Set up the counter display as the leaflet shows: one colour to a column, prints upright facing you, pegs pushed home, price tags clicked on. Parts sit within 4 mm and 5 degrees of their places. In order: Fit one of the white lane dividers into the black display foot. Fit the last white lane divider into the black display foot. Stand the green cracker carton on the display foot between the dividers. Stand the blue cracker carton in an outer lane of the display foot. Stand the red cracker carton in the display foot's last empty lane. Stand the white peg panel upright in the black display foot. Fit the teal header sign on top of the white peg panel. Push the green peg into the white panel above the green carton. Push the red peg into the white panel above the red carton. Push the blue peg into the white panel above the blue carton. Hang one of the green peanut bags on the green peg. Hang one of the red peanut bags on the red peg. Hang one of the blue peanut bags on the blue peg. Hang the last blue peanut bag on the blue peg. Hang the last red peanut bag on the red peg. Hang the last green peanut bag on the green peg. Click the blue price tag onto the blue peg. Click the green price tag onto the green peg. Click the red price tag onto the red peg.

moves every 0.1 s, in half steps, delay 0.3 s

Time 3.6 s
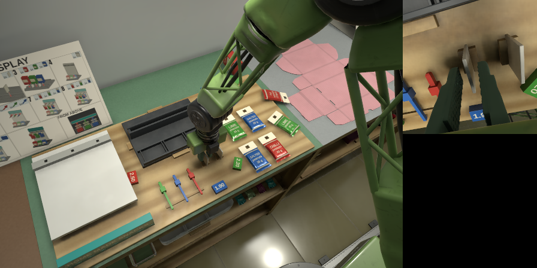C555 R512695361500600500587500550022e547526328

hold
hold
R500500500500498500478
hold
R500500500500500500500
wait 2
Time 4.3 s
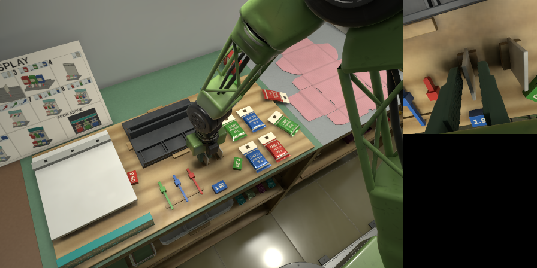C555 R512696361500600500586500550019e547527329

hold
R498486500
R498462500
R494434501
R483412505
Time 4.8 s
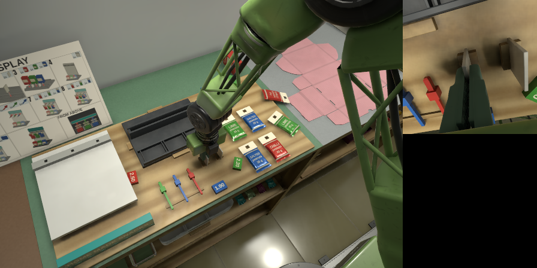C555 R512696361500600500586500550003e547526328

R467416510
R454438513
R437476520
R419512525
R408538529
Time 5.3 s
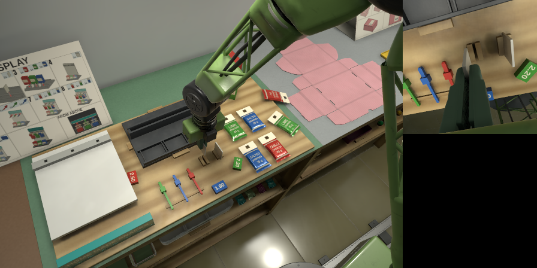C555 R507676362500600500586500550003e555518318

R405546528
R421544523
R450544515
R477532508
R492514503
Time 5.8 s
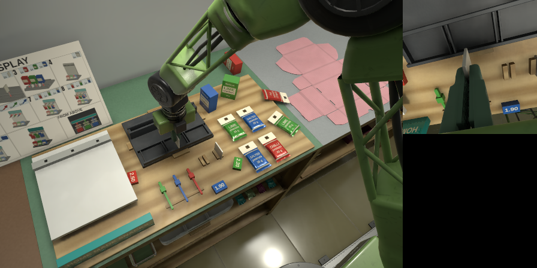C555 R482683369501600500586500550003e539530325

hold
hold
hold
R500502500
R500506500
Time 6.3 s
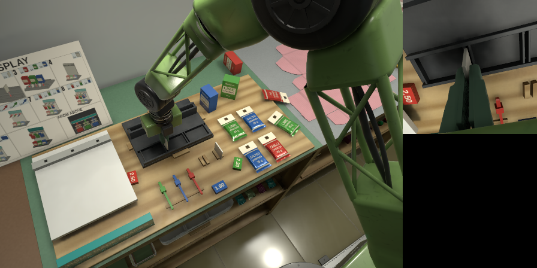C555 R479687370500600500586500550003e535533327

R502510500500502500500
R502512500
R500512500
R500512500
R500510500
R500510500
